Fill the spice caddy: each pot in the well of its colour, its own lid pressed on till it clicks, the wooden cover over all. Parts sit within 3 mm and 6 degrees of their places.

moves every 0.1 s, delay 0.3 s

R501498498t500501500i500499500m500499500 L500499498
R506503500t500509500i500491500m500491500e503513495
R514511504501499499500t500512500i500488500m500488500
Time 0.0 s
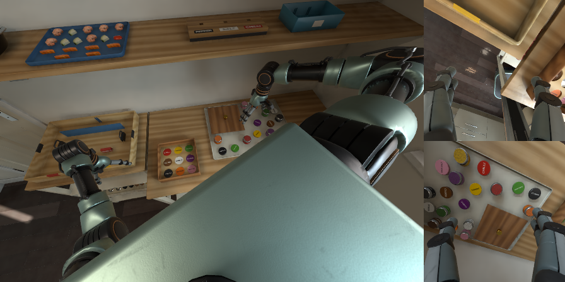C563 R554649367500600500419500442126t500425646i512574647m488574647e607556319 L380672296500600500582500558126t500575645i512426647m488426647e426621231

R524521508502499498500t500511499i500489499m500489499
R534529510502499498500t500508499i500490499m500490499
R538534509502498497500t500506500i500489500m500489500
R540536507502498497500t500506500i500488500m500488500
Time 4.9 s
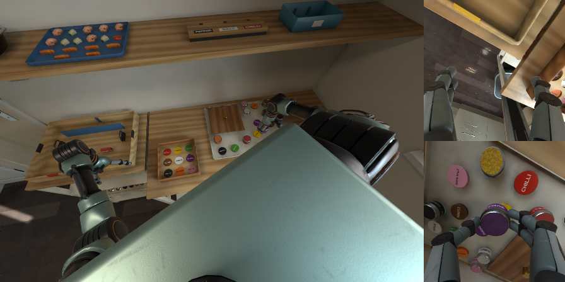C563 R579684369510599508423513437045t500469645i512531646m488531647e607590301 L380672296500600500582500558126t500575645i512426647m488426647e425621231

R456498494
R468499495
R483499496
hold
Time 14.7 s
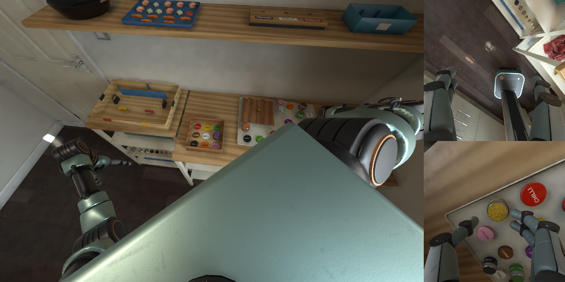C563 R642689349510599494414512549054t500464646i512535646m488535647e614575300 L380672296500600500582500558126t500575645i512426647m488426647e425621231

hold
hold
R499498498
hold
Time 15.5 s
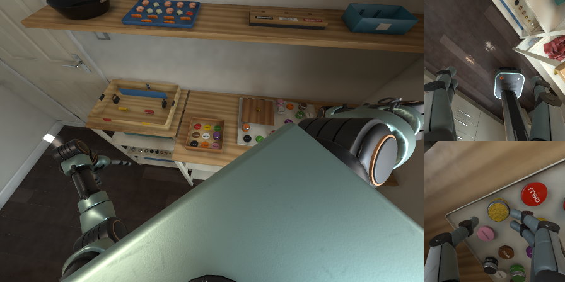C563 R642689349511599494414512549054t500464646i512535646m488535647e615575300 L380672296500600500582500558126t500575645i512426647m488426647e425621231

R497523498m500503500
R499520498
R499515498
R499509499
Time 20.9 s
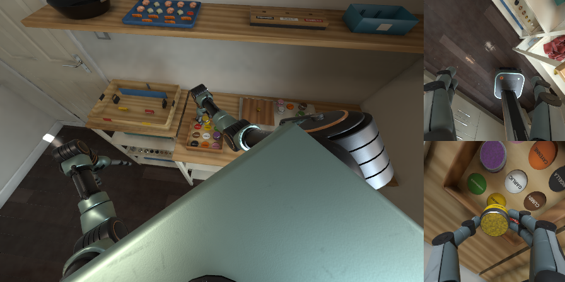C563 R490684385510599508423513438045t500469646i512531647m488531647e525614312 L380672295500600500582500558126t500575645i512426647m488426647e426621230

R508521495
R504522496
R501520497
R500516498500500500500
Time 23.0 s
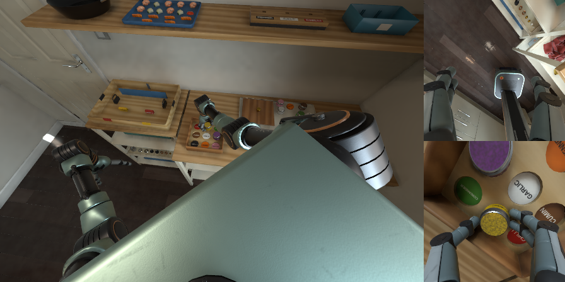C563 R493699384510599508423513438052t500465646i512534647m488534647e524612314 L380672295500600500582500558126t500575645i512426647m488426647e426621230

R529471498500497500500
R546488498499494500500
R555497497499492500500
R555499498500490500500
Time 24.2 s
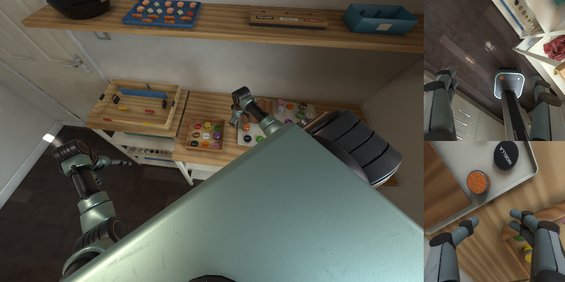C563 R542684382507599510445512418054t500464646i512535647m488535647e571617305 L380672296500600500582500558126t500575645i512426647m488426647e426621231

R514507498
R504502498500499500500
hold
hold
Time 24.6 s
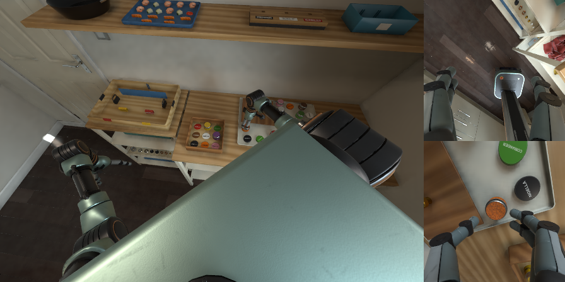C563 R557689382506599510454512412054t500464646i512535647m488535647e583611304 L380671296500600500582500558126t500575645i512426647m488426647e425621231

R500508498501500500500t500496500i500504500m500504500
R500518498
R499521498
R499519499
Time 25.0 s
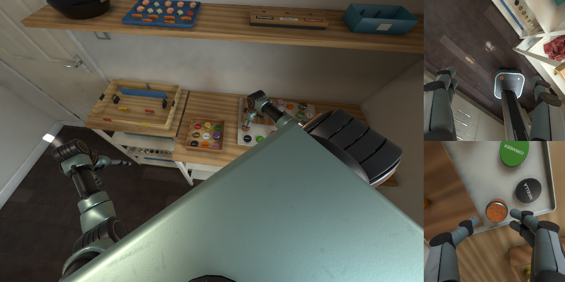C563 R558690382506599510454512412054t500464646i512535647m488535647e584611304 L380672296500600500582500558126t500575645i512426647m488426647e426621231

R499514499
R500507499
R500502499
hold
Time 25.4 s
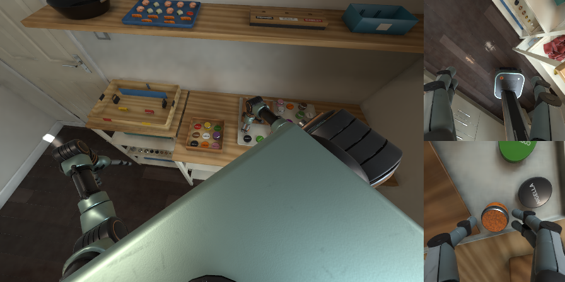C563 R558699382505599511454512412061t500460646i512538647m488538647e579614304 L380672296500600500582500558126t500575645i512426647m488426647e426621231

hold
hold
R500500499t500504500i500496500m500496500
R500501500t500512500i500488500m500488500
Rt500512500i500488500m500488500
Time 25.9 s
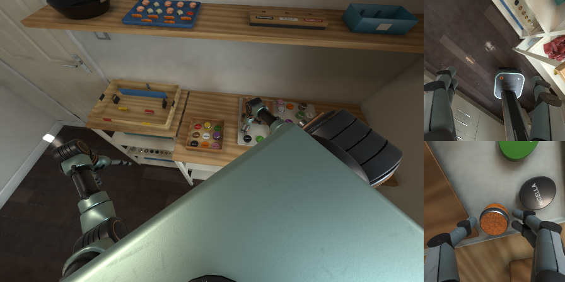C563 R558700382505599511454512412061t500460646i512538647m488538647e578615304 L380672296500600500582500558126t500575645i512426647m488426647e426621231

Rt500503500i500498500m500498500
Rt500505498i500497499m500498499
Rt500509497i500494498m500495498
Rt500510497i500492498m500493498
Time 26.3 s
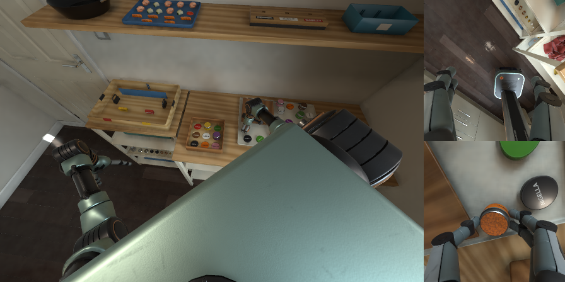C563 R558701382505599511454512412047t500467646i512531647m488531647e577615304 L380672296500600500582500558126t500575645i512426647m488426647e426621231

R500497499t500510498i500491499m500491499
R500491498
R499482498500501500500i500491498m500492499
R492469495500505500500
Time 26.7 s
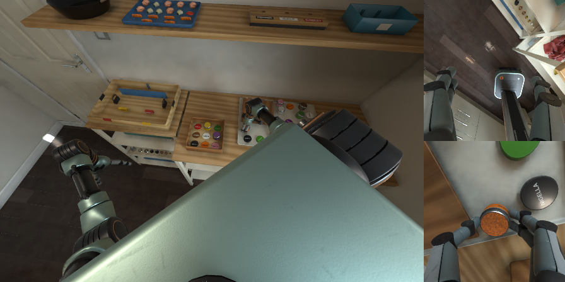C563 R558701382505599511454512412046t500469645i512531646m488531646e577615304 L380672296500600500582500558126t500575645i512426647m488426647e426621231

R483461491500512500500
R471464486500523500500
R462474482500533500500
R455484479500538500500
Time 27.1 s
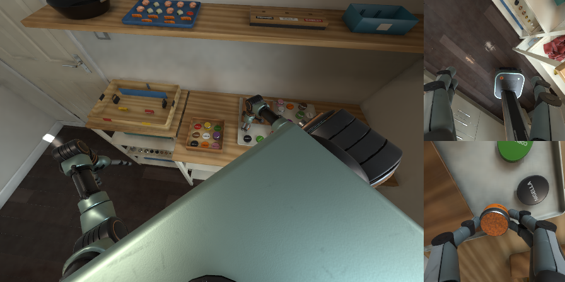C563 R557694381506599511452512413045t500468645i512531647m488531647e581613303 L380672296500600500582500558126t500575645i512426647m488426647e426621231

R455492479500539500500
R454496479500539500500
R454498478500539500500
R454499478500539500500
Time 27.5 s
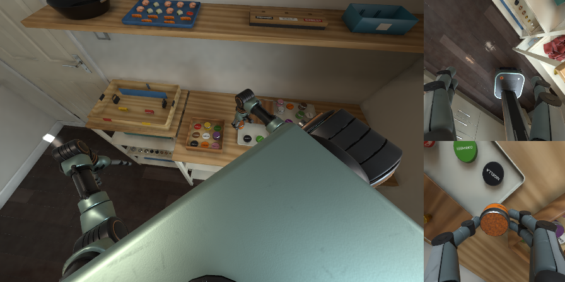C563 R541683374510599508419513442045t500468645i512531646m488531647e576617301 L380672296500600500582500558126t500575645i512426647m488426647e426621231

R455499479500538500500
R455499479500538500500
R456500479500538500500
R455502478500538500500
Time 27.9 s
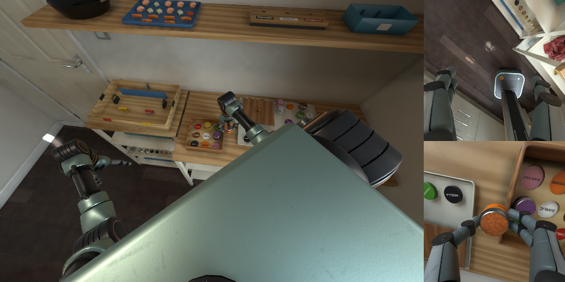C563 R522682365513599501401513496045t500468645i512531646m488531647e558624298 L380672296500600500582500558126t500575645i512426647m488426647e426621231

R457503479500537501500
R464504483500531501500
R475506487500523500500
R487503493500513500500
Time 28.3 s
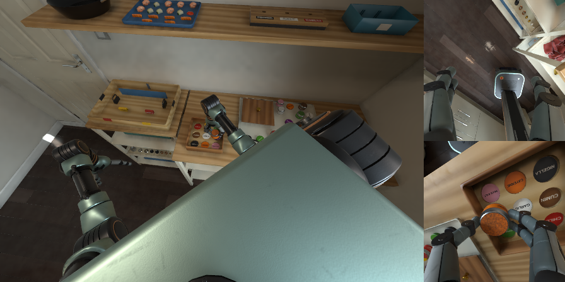C563 R502683356511599494415513551045t500468645i512531646m488531647e540626294 L380672296500600500582500558126t500575645i512426647m488426647e426621231

R497500497
hold
hold
hold
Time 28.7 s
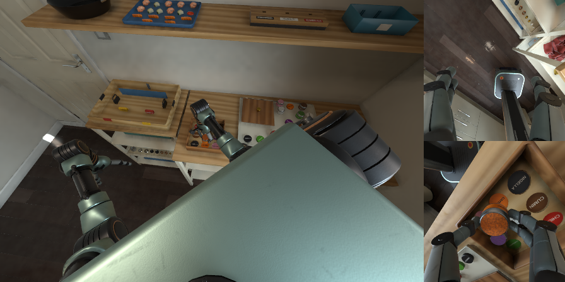C563 R491685351508599490438513577045t500468645i512531646m488531647e532626291 L380672296500600500582500558126t500575645i512426647m488426647e427621231

hold
R501500500
hold
hold
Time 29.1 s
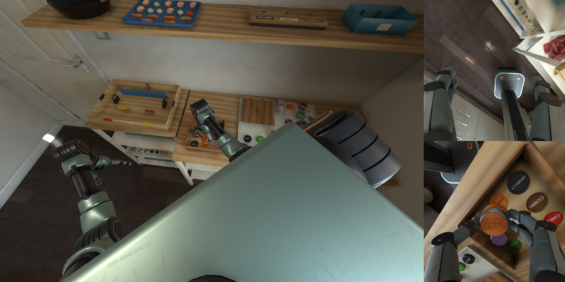C563 R490685351508599490438513577045t500468645i512531646m488531647e532626291 L380672296500600500582500558126t500575645i512426647m488426647e426621231

hold
R498505497501500500500
R495512495501501500500
R495518495
R497521497
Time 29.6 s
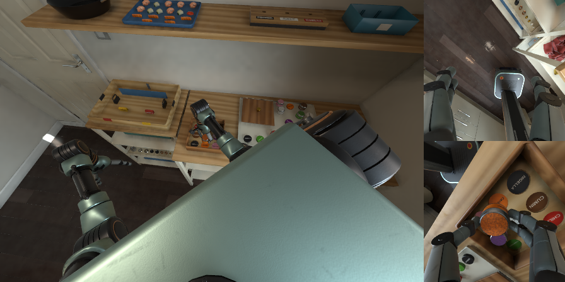C563 R491685351508599490438513577045t500468645i512531646m488531647e532626291 L380672296500600500582500558126t500575645i512426647m488426647e426621231

R499521499
R500516499
R501511499
R501508499
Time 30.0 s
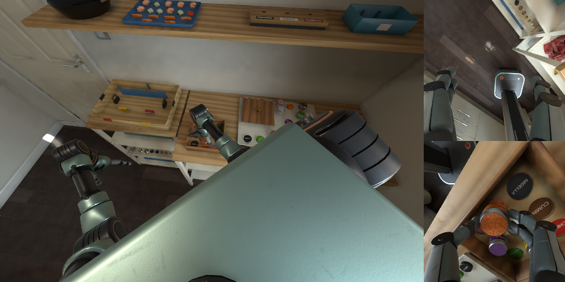C563 R489693350508599491439512578045t500468645i512531646m488531647e530626291 L380672296500600500582500558126t500575645i512426647m488426647e426621231

R501505500
R500503499
hold
hold
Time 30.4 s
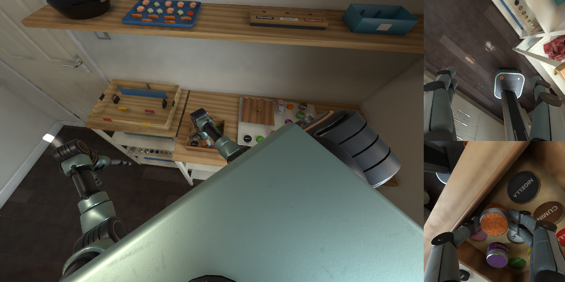C563 R489699350508599491439512578045t500468645i512531646m488531647e529626291 L380672296500600500582500558126t500575645i512426647m488426647e426621231

R501500499
hold
Rt500508499i500494499m500494499
R501499499t500503500i500498500m500498500
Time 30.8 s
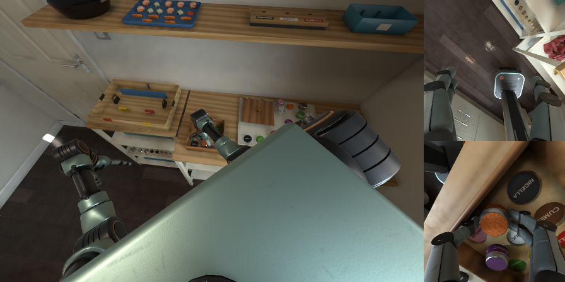C563 R489700350508599491439512578045t500468645i512531646m488531647e529626291 L380672296500600500582500558126t500575645i512426647m488426647e426621231

Rt500499500i500501500m500501500
R501498499t500498500i500502500m500502500
Rt500497500i500503500m500504500
R500498500i500503500
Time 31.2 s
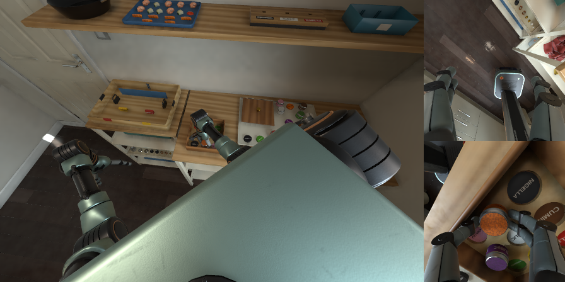C563 R489700350508599491439512578048t500466646i512532646m488532647e529626291 L380672296500600500582500558126t500575645i512426647m488426647e426621231

R500496500
R500488499
R502479499
R506467500
R514460501500498500500
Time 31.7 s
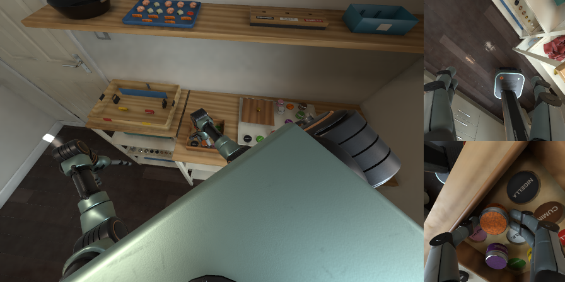C563 R489699350508599491439512578053t500464646i512534646m488535647e529626291 L380672296500600500582500558126t500575645i512426647m488426647e426621231

R530472503500491500500
R547488506500483500500
R556497508499476500500
R558499509499472500500
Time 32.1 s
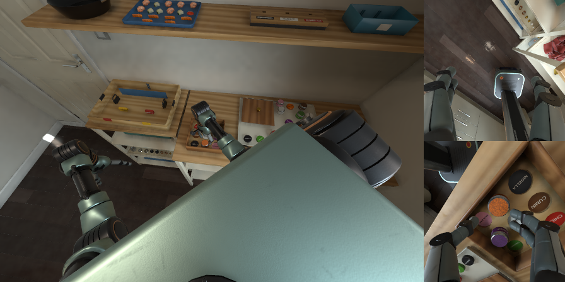C563 R493685351508599492436511576054t500464646i512535646m488535647e533627290 L380672296500600500582500558126t500575645i512426647m488426647e427621231

R555500508500471500500
R554499507500472500500
R554499506500472500500
R556499507500471499500
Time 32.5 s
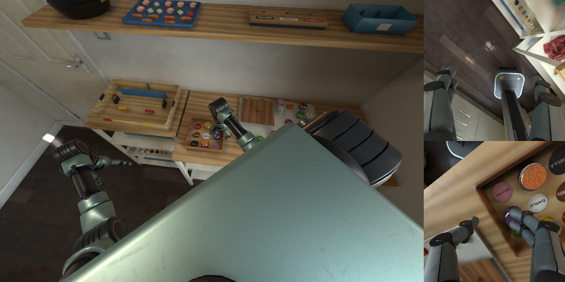C563 R516683354510599495413511548054t500464646i512535646m488535647e552627291 L380672295500600500582500558126t500575645i512426647m488426647e426621231

R556499507500471499500
R554499507500472500500
R555499507500471500500
R555499507500471500500
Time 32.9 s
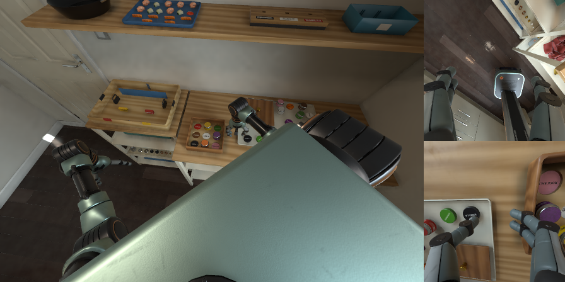C563 R540683358512599500401512507054t500464646i512535646m488535647e576620293 L380672296500600500582500558126t500575645i512426647m488426647e426621231

R555499507500472500500
R554499507500472500500
R554499507500471500500
R553500507500472500500
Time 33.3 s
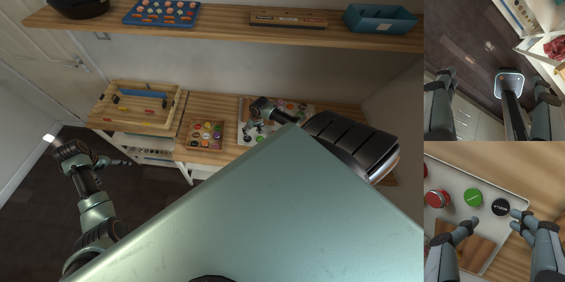C563 R563684362511599505407512464054t500464646i512535646m488535647e599604296 L380672296500600500582500558126t500575645i512426647m488426647e426621231

R553503507500472500500
R551506506500472500500
R541509505500476500500
R528511503501482500500
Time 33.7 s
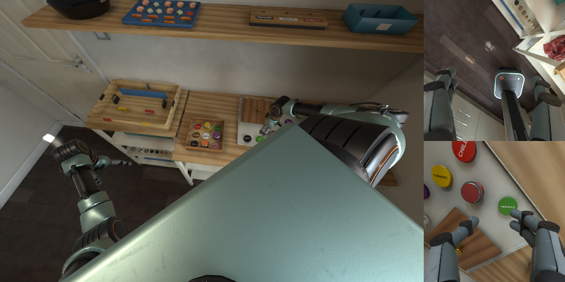C563 R587684366508599509431512429054t500464646i512535646m488535647e611582302 L380672296500600500582500558126t500575645i512426647m488426647e426621231

R513508500501491500500
R504502498500497499500
hold
hold
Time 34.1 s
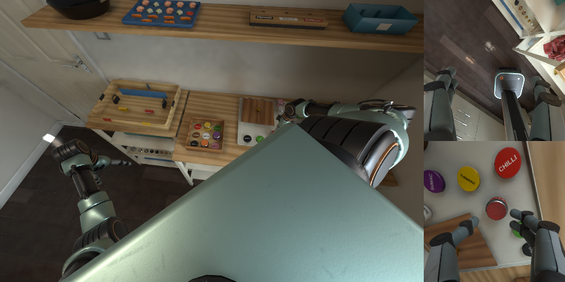C563 R603689368505599511456512411054t500464646i512535646m488535647e612579302 L380672296500600500582500558126t500575645i512426647m488426647e425621231

hold
hold
hold
R500498498
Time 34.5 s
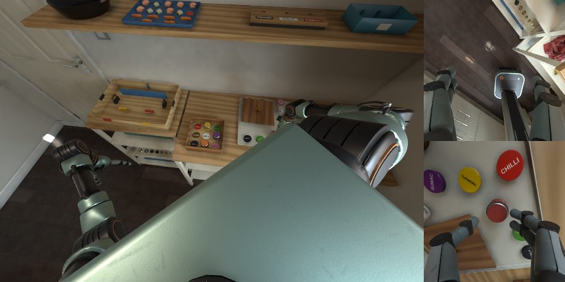C563 R603689368505599511457512410054t500464646i512535646m488535647e612580301 L380672296500600500582500558126t500575645i512426647m488426647e426621231

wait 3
R499508499t500496500i500504500m500504500
R498517498501500500500
R498520498
R499518498
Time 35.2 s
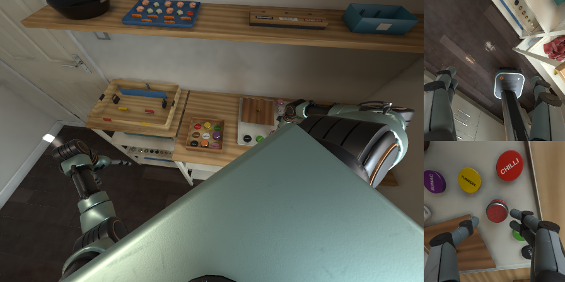C563 R603689368505599511457512411054t500464646i512535646m488535647e612580301 L380672296500600500582500558126t500575645i512426647m488426647e426621231

R499513498
R499508498
R500503499
R500500499
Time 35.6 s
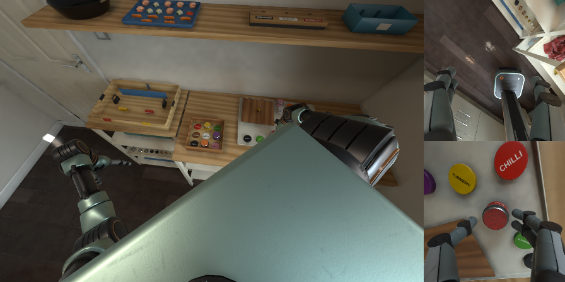C563 R603698368505599511457512411061t500460646i512538646m488538647e608591298 L380672296500600500582500558126t500575645i512426647m488426647e425621231

hold
hold
R500499499t500509500i500492500m500492500
R501500499t500512500i500488500m500488500
